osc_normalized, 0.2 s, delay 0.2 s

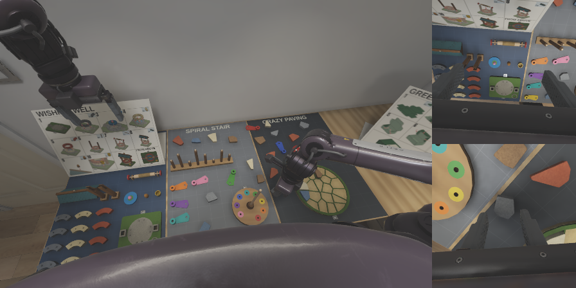R 312 -289 54, -1 0 -100, 73 -68 0, 44. L 497 279 346, 0 0 -100, 0 -100 0, 110. Base. Head -8 56. Camera 126 -10 703, 55 -8 -83, -14 -99 0

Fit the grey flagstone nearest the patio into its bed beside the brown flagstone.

[-0.001, 0.005, -0.148, -0.001, -0.012, 0.000, 0.20, 0.000, 0.000, 0.000, 0.000, 0.000, 0.000, -1.00, 0.000, 0.000, 0.000, 0.000, 0.000]
